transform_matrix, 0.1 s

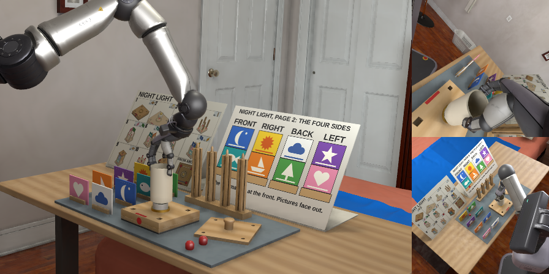R 280 -423 147, -1 0 -100, 50 86 0, 51, tips 12 7 105, 20 70 105, 6 71 105, -8 36 47. Base. Camera -1076 -964 526, 94 29 -20, 31 -95 4
matrix: -0.865 0.502 -0.007 0.280 0.502 0.865 0.003 -0.423 0.007 -0.001 -1.000 0.147; gripper: 0.051; thumb: 0.012 0.007 0.105; index: 0.020 0.070 0.105; middle: 0.006 0.071 0.105; ring: -0.008 0.036 0.047
base: 0.000 0.000 0.000

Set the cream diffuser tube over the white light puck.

matrix: -0.865 0.502 -0.013 0.280 0.502 0.865 0.005 -0.423 0.014 -0.002 -1.000 0.147; gripper: 0.036; thumb: 0.014 0.024 0.103; index: 0.019 0.060 0.104; middle: 0.006 0.062 0.103; ring: -0.008 0.036 0.048
